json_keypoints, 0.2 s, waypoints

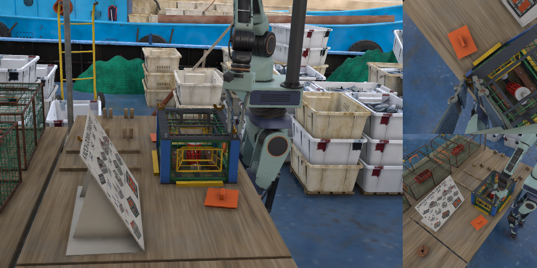R 193 438 200, 5 12 -99, 92 -38 0, 17. Base. Camera 508 2008 681, -12 -94 -31, -99 11 4
{"arm": {"points": [187.4, 423.3, 318.6, 176.5, 444.6, 199.6, 210.3, 430.7, 199.7]}, "base": [0.0, 0.0, 0.000]}

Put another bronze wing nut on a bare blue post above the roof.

{"arm": {"points": [187.1, 423.5, 315.7, 183.8, 441.9, 196.7, 202.3, 434.3, 196.7]}, "base": [0.0, -0.1, 0.000]}
